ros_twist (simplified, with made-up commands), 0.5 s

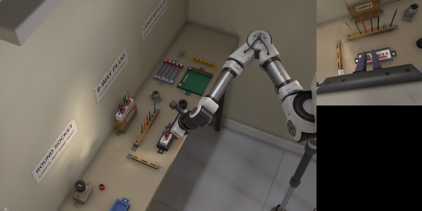R 737 -81 75, 60 -20 -78, -33 -95 0, 16. Camera 596 928 1534, 10 -61 -79, -99 -13 -3

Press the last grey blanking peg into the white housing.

twist: {linear: {x: 0.082, y: -0.150, z: -0.014}, angular: {x: -0.01, y: -0.01, z: 0.00}}
gripper: {position: 0.016}
